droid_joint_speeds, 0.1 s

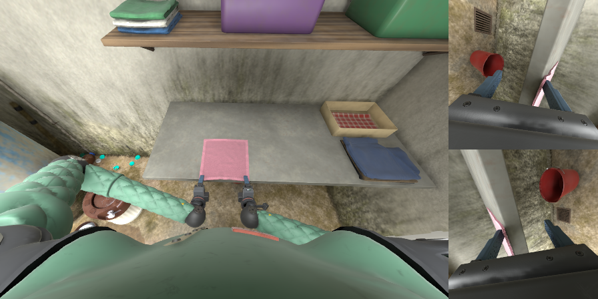R joints 0 42 -66 128 -45 -74 -7, 436 -114 793, 87 -1 -49, -49 1 -87, 84. L joints 48 41 -120 128 -32 -95 22, 439 119 792, 87 -1 -50, 50 -1 87, 85. Torso joints 824. Base. Head 0 55. Camera 129 0 1572, 57 0 -82, 0 -100 0

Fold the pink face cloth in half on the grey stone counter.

[-0.04, 0.00, -0.01, 0.00, -0.05, 0.00, 0.02, 0.24, -0.03, 0.00, -0.01, 0.02, -0.04, -0.03, -0.01, 0.24, 0.000, 0.000, 0.000, 0.00, 0.00, 0.00]
